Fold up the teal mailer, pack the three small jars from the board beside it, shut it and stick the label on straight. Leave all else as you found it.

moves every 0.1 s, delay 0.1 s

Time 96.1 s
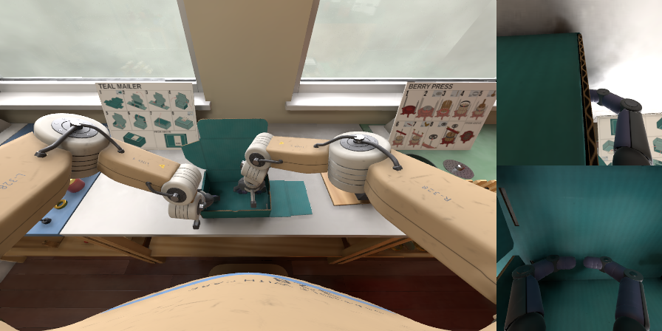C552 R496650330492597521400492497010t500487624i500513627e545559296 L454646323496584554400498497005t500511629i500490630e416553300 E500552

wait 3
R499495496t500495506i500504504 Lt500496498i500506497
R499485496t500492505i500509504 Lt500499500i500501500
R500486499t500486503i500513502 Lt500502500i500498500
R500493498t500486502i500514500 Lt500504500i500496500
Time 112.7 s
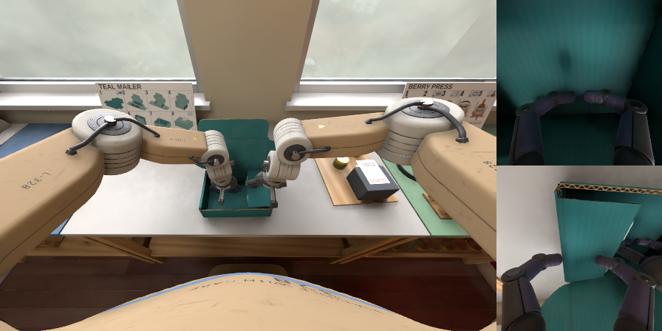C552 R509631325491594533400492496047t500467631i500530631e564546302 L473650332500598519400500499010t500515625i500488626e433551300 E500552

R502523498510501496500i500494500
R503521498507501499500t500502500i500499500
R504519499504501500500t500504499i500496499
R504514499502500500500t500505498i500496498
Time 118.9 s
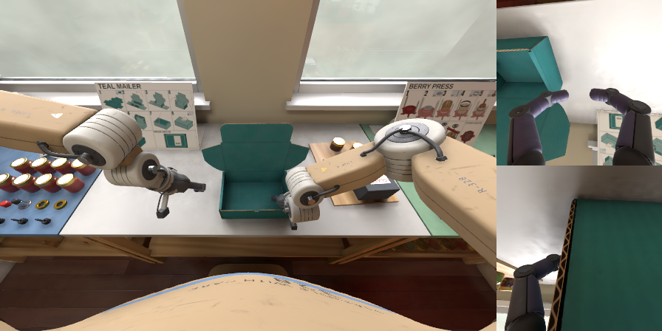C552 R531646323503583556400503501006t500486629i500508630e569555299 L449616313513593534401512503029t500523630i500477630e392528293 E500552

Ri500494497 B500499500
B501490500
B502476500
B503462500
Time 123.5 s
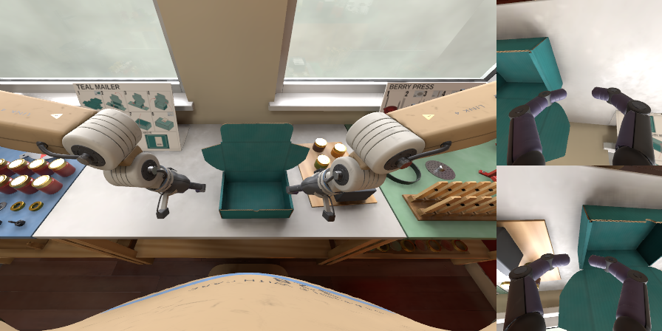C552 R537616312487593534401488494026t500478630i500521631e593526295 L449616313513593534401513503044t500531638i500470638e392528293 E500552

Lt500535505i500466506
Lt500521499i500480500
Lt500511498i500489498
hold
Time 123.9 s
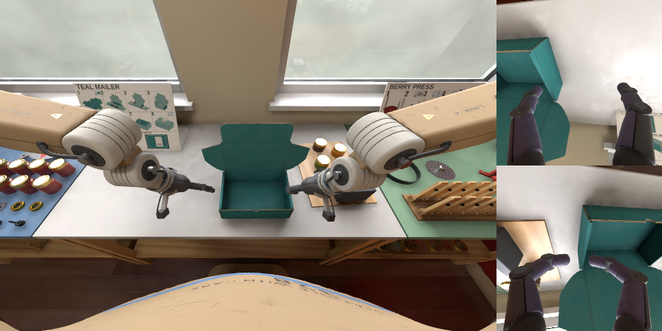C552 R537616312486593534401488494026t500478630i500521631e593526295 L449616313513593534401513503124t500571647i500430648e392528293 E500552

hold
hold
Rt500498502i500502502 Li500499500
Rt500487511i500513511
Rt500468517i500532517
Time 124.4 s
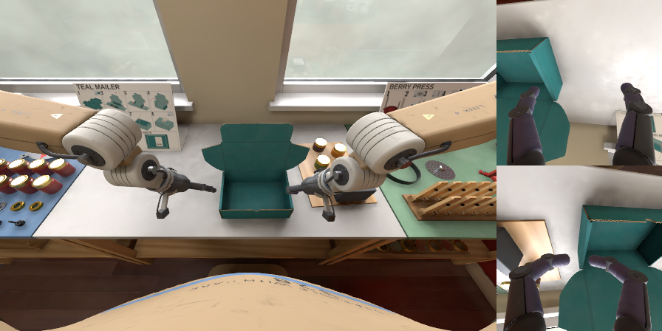C552 R537616312486593534401488494027t500478631i500522631e593526295 L449616313513593534401513503126t500575646i500426646e392528293 E500552

Rt500458513i500540513
Rt500466505i500535505
Rt500480499i500522499
Rt500489498i500513498
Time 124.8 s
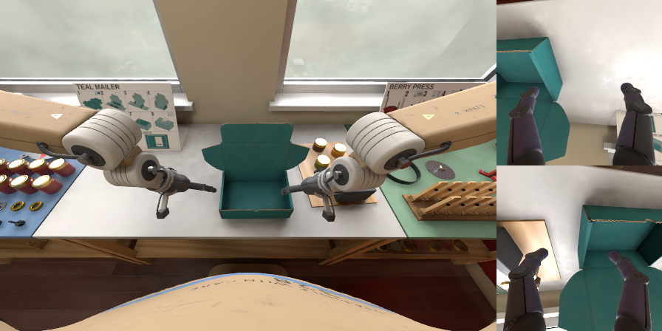C552 R537616312486593534401488494109t500436648i500561648e593526295 L449616313513593534401513503126t500575646i500426647e392528293 E500552

hold
hold
hold
R516499515500492499500t500512500i500488500 L498494504505509499500t500488500i500512500
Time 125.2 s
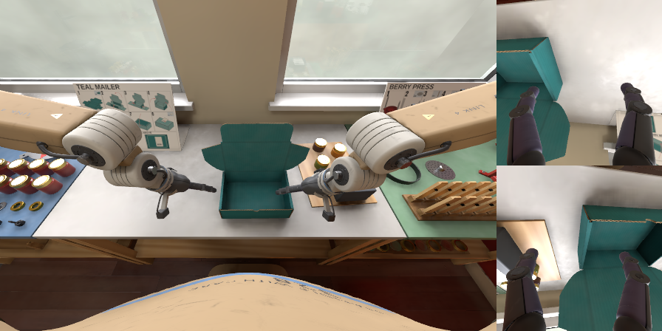C552 R537616312486593534401488494126t500425646i500574646e593526295 L449616313513593534401513503126t500575646i500426647e392528293 E500552

R532500531501483498500t500513500 L496490509509519498500t500487500
R539500537502480498500t500511500i500489500 L496489510510523497500t500488500i500511500
R538499537502480497500t500507500i500489500 L497489510511523497500t500492500i500510499
R536498539502480497500t500506500i500488500e518501486 L495490511511522497500t500494500i500511500
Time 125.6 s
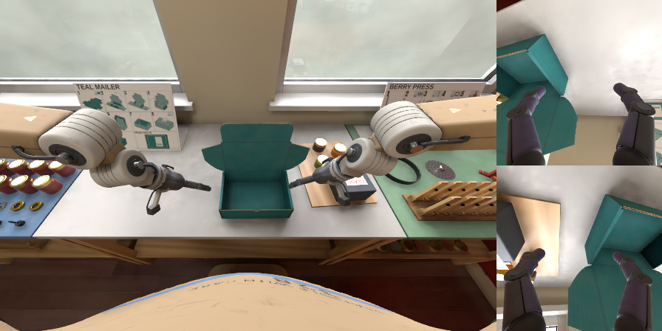C552 R548617323482593532404490475108t500438646i500562647e608528287 L448613317524589539405514527107t500562646i500438647e381531287 E500552

R534498541502480497500t500505500i500489500e507498494 L494489512511522496500t500495500i500511500
R531497543502480497500t500506500i500496500 L495489512511523496500t500495500i500512500
R529496543502481497500t500507500i500497500 L495489512511523497500t500493500i500512500
R528496545502480497500t500497500i500497500 L495489514512523497500t500492500i500512500
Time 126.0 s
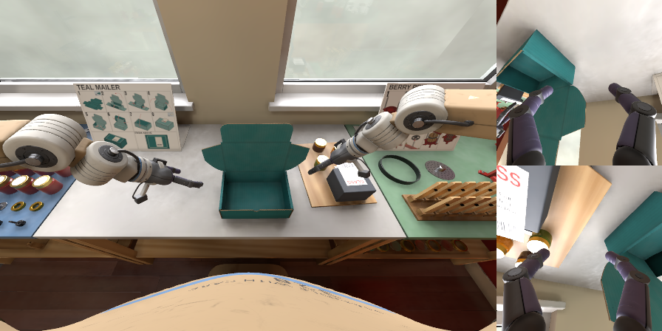C552 R563617340477593527415494448089t500445646i500550647e612529284 L446609322541581542419511558087t500555646i500451647e368536274 E500552

R526499543502481497500t500500501i500490500 L495490516511522497500t500492500i500512500
R521509535502485497500t500503500i500499500 L496491523509519497500t500492500i500512500
R516520525502490498500t500506499 L497492528507515498500t500492500i500512500
R509517513502495499500 L498495519505509499500t500492500i500512500
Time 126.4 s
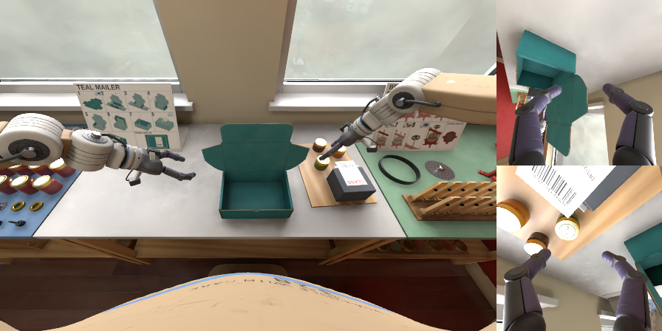C552 R574618359474594522432498426081t500447647i500544647e602531291 L445604331557573538442503582063t500545646i500465647e364538269 E500552

R504507504501498499500 L500497508t500489500i500512500
R501500499 Lt500488500i500505500
R501499498 L500498498500500500500t500488500i500505500
Lt500488500i500503500
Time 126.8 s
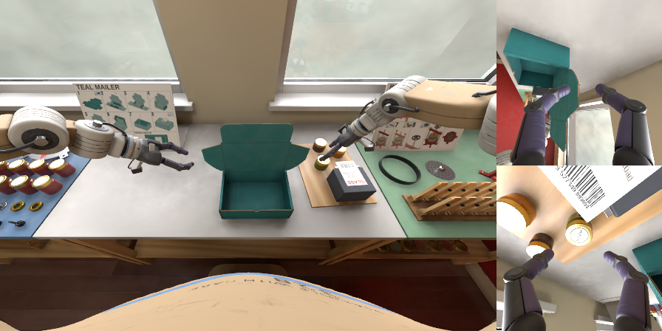C552 R576623362473594521436499423080t500451646i500548647e597535294 L444603336561571536449500586037t500532646i500478647e365538270 E500552

Lt500498500i500505499
Lt500496498i500510497
L501499499t500498499i500502499
R501507497t500503500i500495500 Lt500494499i500504499
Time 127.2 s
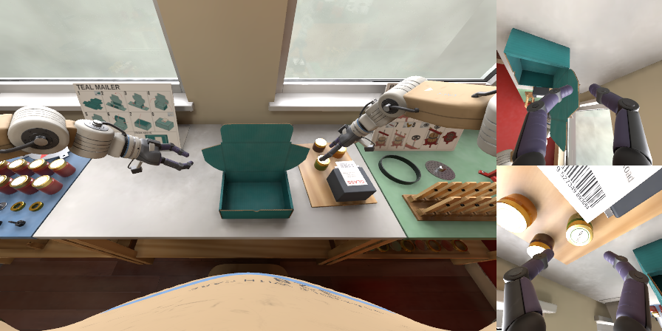C552 R576623362473594521436500423080t500451646i500548647e597535294 L444603336561571536449500586023t500524646i500484646e365538270 E500552

R504521496 Lt500492499i500507498
R505530496t500503500 Lt500502501i500498501
R503530497t500503500i500495500 Lt500501501i500494502
R501522498501500500500t500503500i500495500
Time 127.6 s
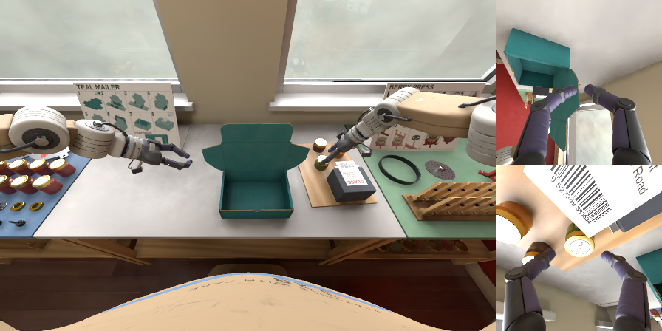C552 R577631362473594521436499423073t500454646i500544647e596540294 L444603336561571536449500586011t500517645i500489644e365538271 E500552

R500513498t500504500i500495500
R500505498t500505500i500495500
Rt500505500i500495500
R500499499t500505500i500495500
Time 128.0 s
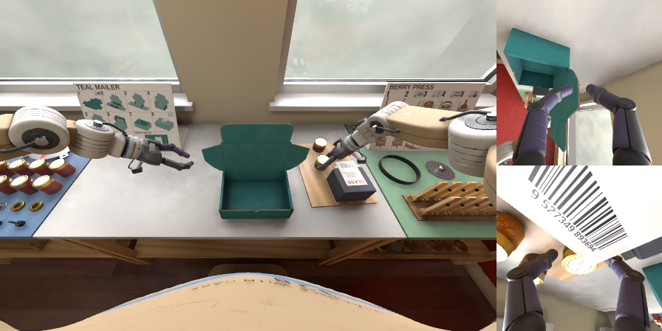C552 R577639361473594522436500423063t500459646i500538647e595546295 L444603336561571536449500586020t500519646i500482647e365538271 E500552

Rt500505500i500495500
Rt500505500i500500499
R500498498t500505500i500501500
Rt500503500i500494499
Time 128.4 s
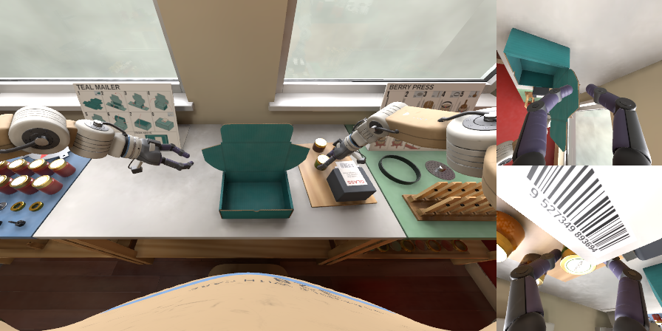C552 R577639362473594522436500423054t500464646i500534647e594546295 L444603336561571536449500586020t500519646i500482647e365538271 E500552

Rt500508499i500483497
Rt500513497i500473493
Rt500516496i500473493
Rt500518495
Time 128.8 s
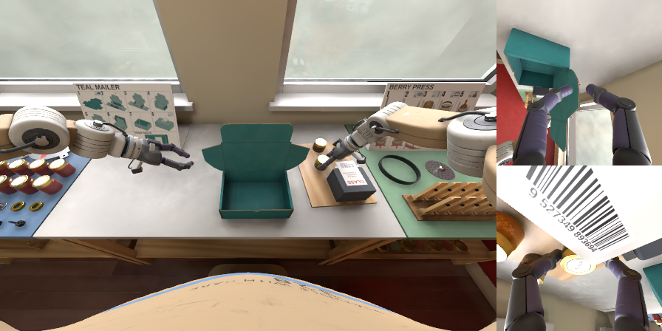C552 R577639362473594522436500423050t500466646i500532646e594546295 L444603336561571536449500586020t500519646i500482647e365538271 E500552

hold
Ri500474493
hold
R500497497
hold
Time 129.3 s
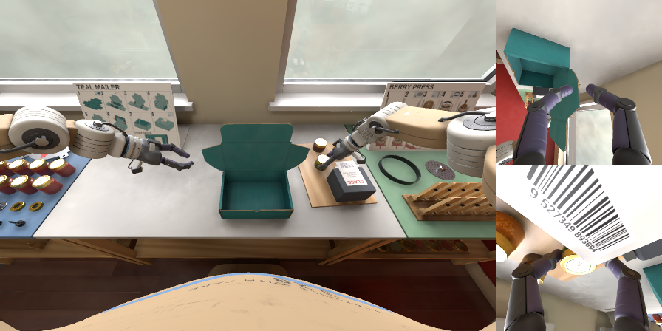C552 R577639362473594522436500423050t500466646i500532646e594546295 L444603336561571536449500586020t500519646i500482647e365538271 E500552

hold
hold
R499491498
R499481498
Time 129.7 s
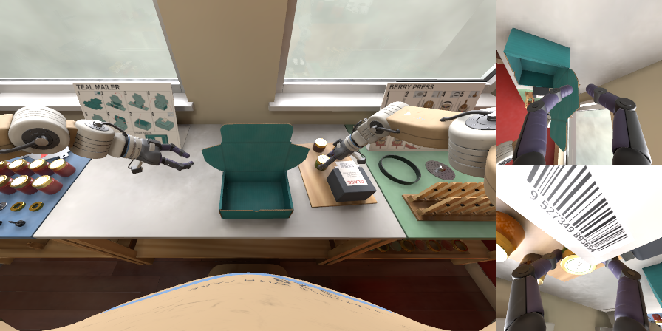C552 R577639361473594522436500423050t500466646i500532647e595546294 L444603336561571536449500586020t500519646i500482647e365538271 E500552

R500463498
R499449496
R490454483500499500500e517465490
R480465469500498500500 Le502496503
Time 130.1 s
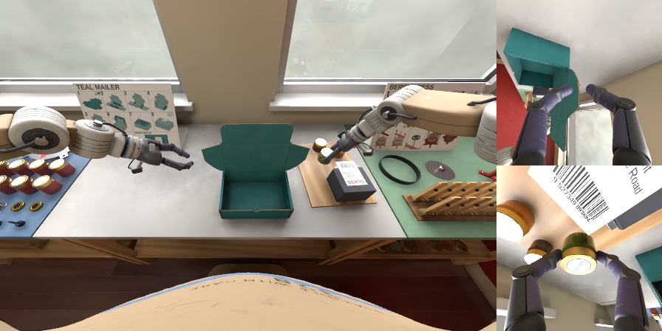C552 R577625361474594522436500423050t500466646i500532647e599536293 L444603336561571536449500586020t500519646i500482647e365538270 E500552

R473481458499498500500
R470493454499497501500 L500498499
R469500452499497501500
R467500452499497500500
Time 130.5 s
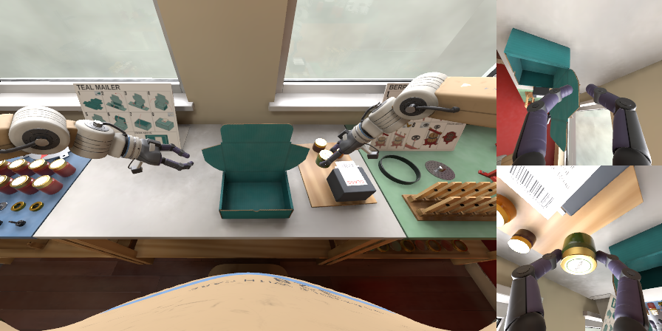C552 R566616345473594522439501421050t500466646i500532647e610527286 L444603336561571536449500586020t500519646i500482647e365537271 E500552

R463500454499497500500
R459500461500497501500
R453500475500497501500e475497518
R446500488499497500500e462496526
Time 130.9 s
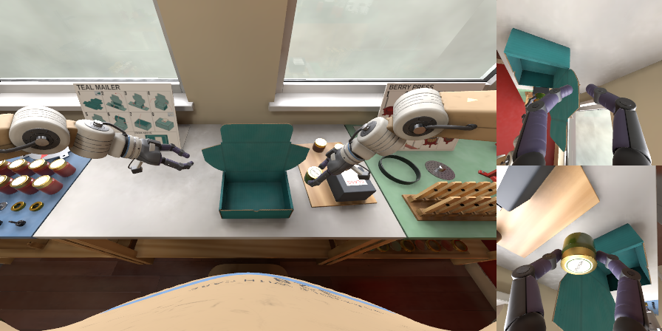C552 R550617327472594521442501419050t500466646i500532647e611527285 L444603336561571536449500586020t500519646i500482647e365537271 E500552

R443499496499497500500
R441499497499497501500
R442499497500497501500
R444498498501497501500
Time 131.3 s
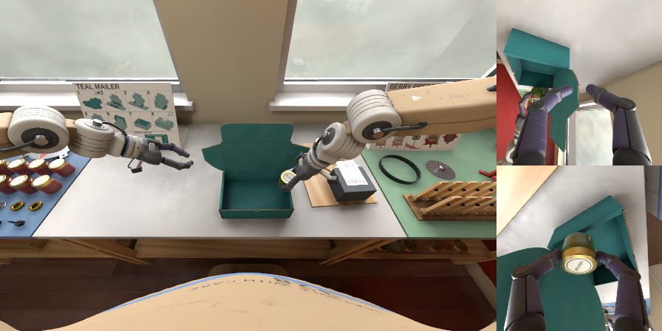C552 R526617323472594518445500416050t500466646i500532647e593526295 L444603336561571536449500586020t500519646i500482647e366537271 E500552

R444499498501497500500e447502512
R444499498500498500500e445503508
R443499497500498501500e444503503
R447499497500498501500e448505499
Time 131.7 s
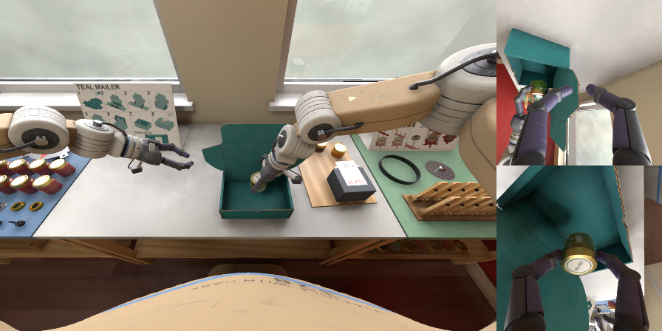C552 R501618323471594517449500414049t500466646i500532647e570528301 L444603336561571536449500586020t500519646i500482647e366537271 E500552

R468498498501498501500
hold
hold
hold
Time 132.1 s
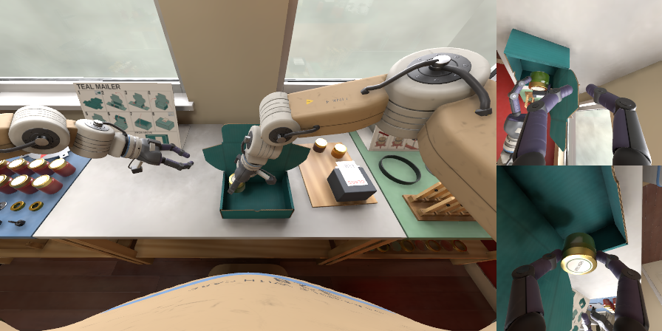C552 R486618322470594517451500413049t500467646i500532647e557529301 L445603336561571536449500586020t500519646i500482647e366537271 E500552

R501498499
hold
hold
R502499500
